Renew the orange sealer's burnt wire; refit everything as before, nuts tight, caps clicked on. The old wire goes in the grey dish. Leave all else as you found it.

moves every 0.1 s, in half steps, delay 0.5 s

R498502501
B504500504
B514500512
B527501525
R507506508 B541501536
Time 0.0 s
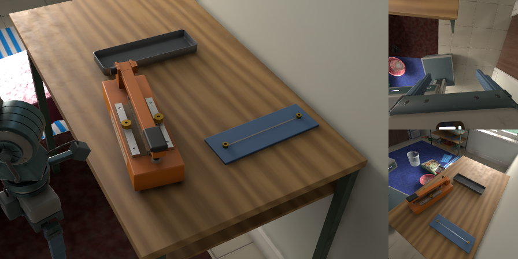C543 R444681376500600500562500422110e367578379

B552502545
R517510504 B561503549
B566503556
R492498507 B568503556
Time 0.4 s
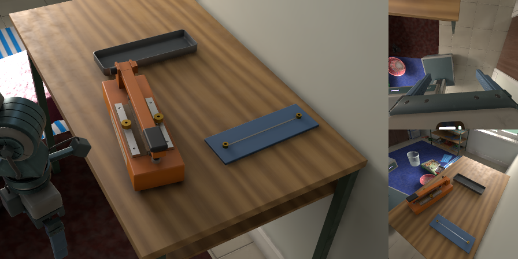C543 R446680382500600500565500424110e371579383

B566503554
B560503551
B551502544
B541501533
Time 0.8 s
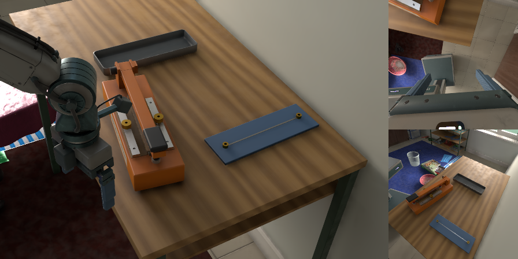C543 R466682417499600500576501435110e388579403

B528501522
B514500511
R497502497
hold
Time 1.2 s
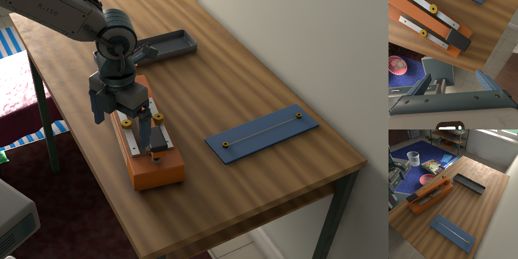C543 R474681449499600500584500446110e398578426

hold
hold
hold
hold
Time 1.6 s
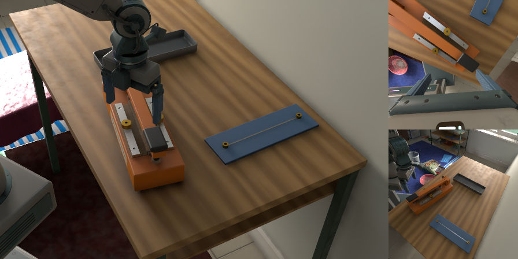C543 R475681457500600500586500448110e401578433

hold
R495502512500502500460
R491504523500504500460
R484504546500508500460
R478506566500514500464
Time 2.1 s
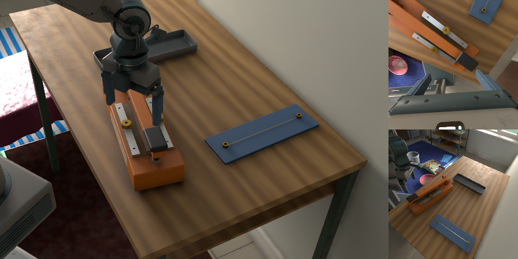C543 R475681456500600500585500448110e401578433

R469508593500522500500
R464510611500530500500
R460510625500538500500
R458510632502542499500
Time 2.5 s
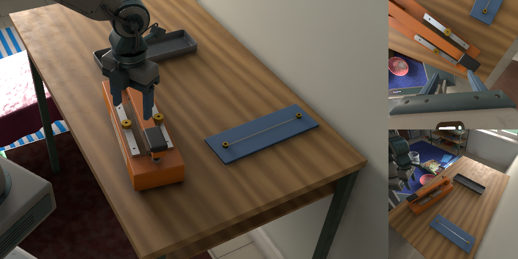C543 R474682460499600500584501446055e401578433

R458510632502544499500
R457510627500544500500
R460510616501540502500
R466510604501532502500
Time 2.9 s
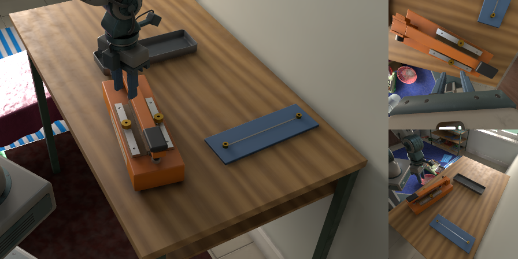C543 R466683484500600500569500428034e405579438

R473512582502524499500
R478518564502520499500
R487534537500516500500
R493546517500512500500
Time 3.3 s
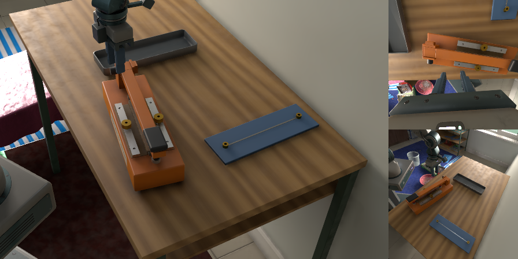C543 R460685506500600499548500412034e411582448

R498544504
R498530501
hold
R498506501
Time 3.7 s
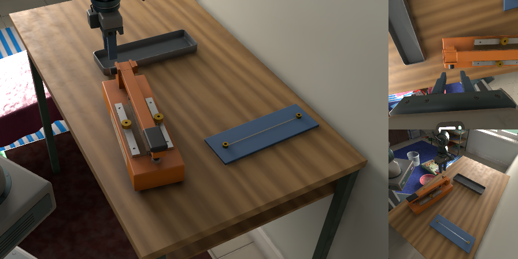C543 R455688520500600500535500406034e414585456

hold
hold
hold
hold
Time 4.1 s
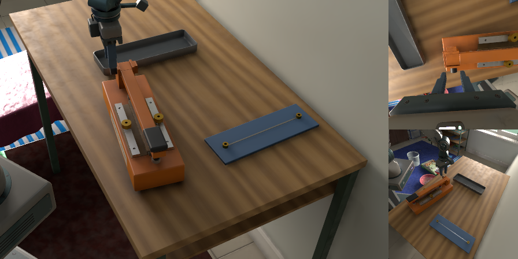C543 R455694520500600500532500405034e416587459

R497504503
hold
R498504504
hold
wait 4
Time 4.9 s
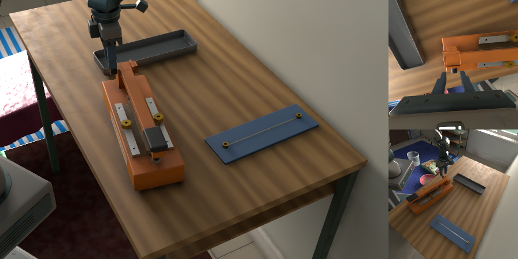C543 R455694520500600500532500405034e416587459

hold
R497512500
R499522498
R499534498
R500538500
R500534500
R498524501
R498512501
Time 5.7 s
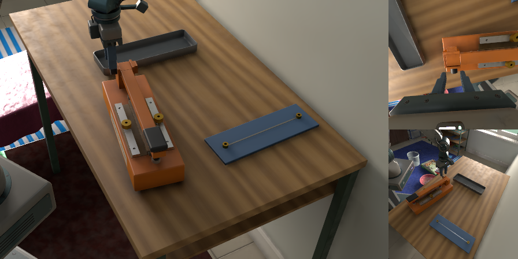C543 R455696520501600500532500405034e417587460

R498506501
hold
R498502501501500502466
hold
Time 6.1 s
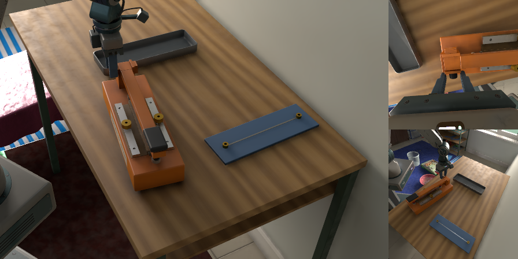C543 R456702520500600500532500405034e419589462

hold
hold
hold
hold
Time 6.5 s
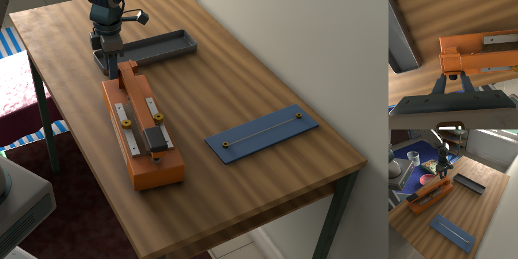C543 R456703520500600500532500405019e419589462

R492504499
R483504496
R469502492
R458502488
R450502485
R446502483
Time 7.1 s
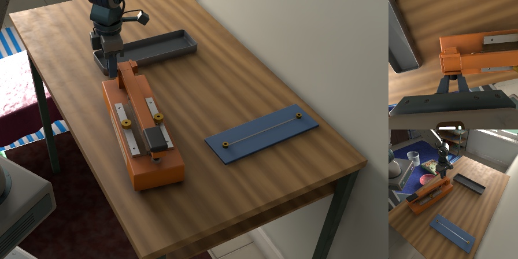C543 R455703519500600501532501405019e419589462

R444504485498500501500
R443510486498502504500
R445528492498500507500
R450548501497500508500
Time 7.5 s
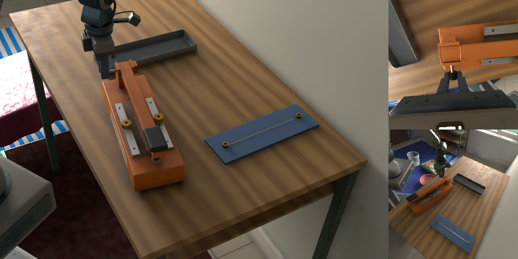C543 R447703516500600501532501405018e415587460

R453568506495500512500e540524534
R455578510496500514500
R471576506496502511500
R487566506498500507500
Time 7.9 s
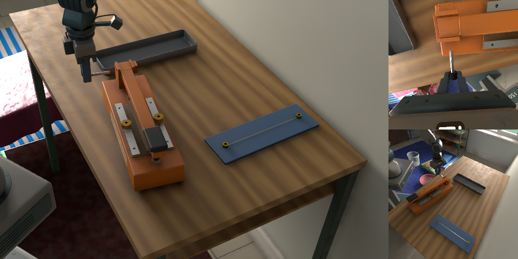C543 R437705514498600500532501405018e411585458

R498550504500500506500
R503536503
R503526503
R500520503
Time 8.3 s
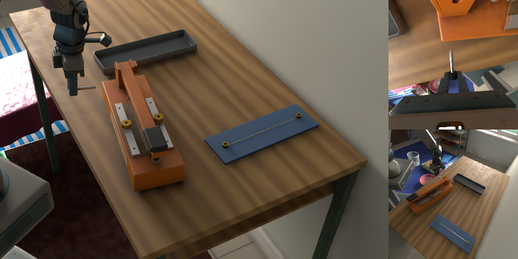C543 R428718515490599497531500405018e418591467

R498512501
hold
hold
hold
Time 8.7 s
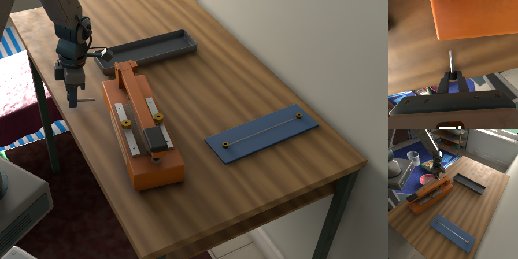C543 R428727515487599497531501405018e423595472

R497502503
hold
hold
hold
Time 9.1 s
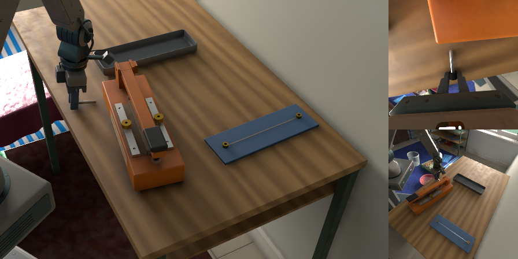C543 R428727515487599497531501405018e422595473

hold
R498502501500500500515
hold
hold
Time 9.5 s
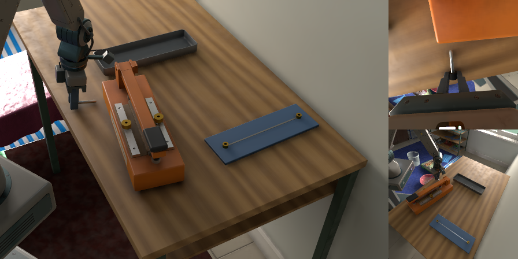C543 R428727515487599497531501405018e422595473

hold
hold
hold
R498496501
R497484500499502498514
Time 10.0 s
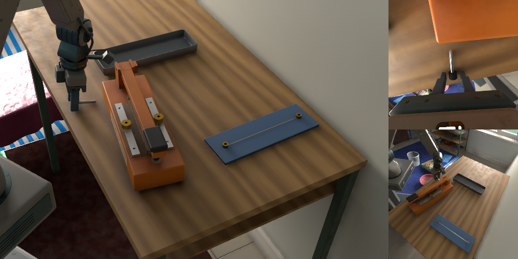C543 R428727515487599497531501405033e422595473

R497462500499508498500
R498440501499518498500
R507424499500530497500
R518418493500542497500
R539426477500554497500
R561440460499562496500
R585452445498570494500
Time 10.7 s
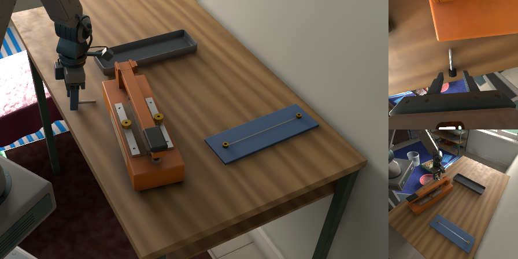C543 R428721515488599497528501404047e418591468

R600458438498578494500
R607460434498582494500
R607460434495582494500
R602462438493576495500
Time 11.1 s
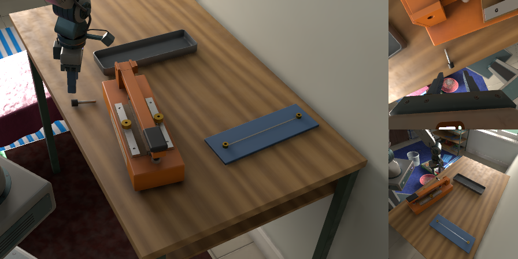C543 R435704510490600502491501400047e410584456

R595466442495566497500
R582470451496554498500
R568476457496544498500
R552488468496534498500
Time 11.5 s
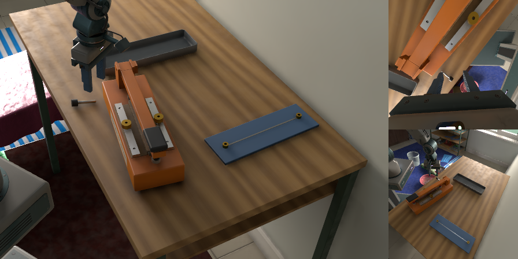C543 R452696498495600504445501416047e409582448

R536502477497526497500
R515522487497520497500
R499536496497518497500
R491536502
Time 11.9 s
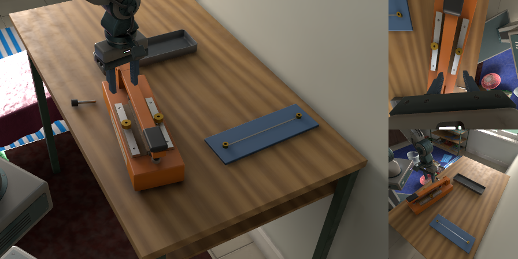C543 R472688486498600502413499451047e411582446

R498528504
R501516502500502500500
hold
hold
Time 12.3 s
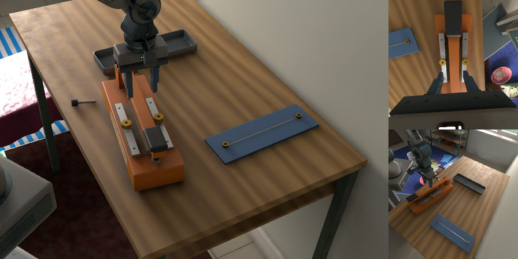C543 R478690482499600501406500465047e413582447

hold
hold
hold
hold
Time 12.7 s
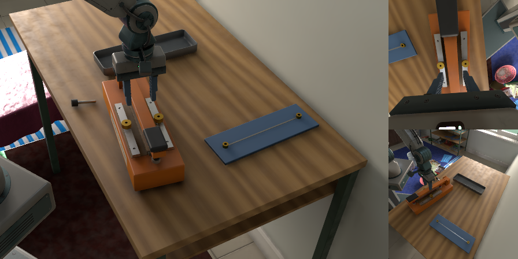C543 R477695482500600500405500468047e414583448

hold
hold
R497512503
R497522503
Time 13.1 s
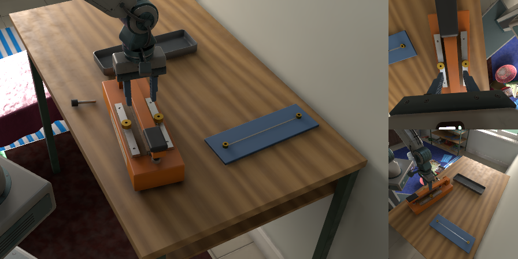C543 R477694482500600500405500469047e414583448

R497534503
R498538504
R497534503
R498524501e527510503
R498512501
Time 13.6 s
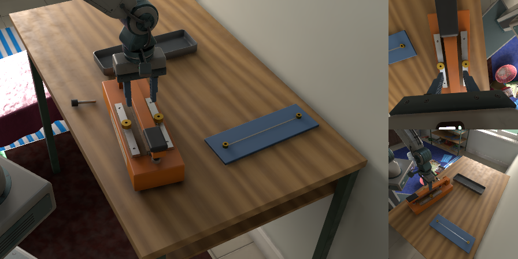C543 R477697482500600500405500468047e415583449

hold
R497502503500498500500
R497502503500498500460
R498502501500500500460
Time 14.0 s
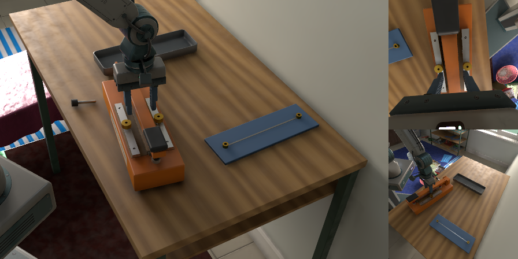C543 R477703482500600500405500468047e418585451

R498502501499500498470
hold
hold
hold
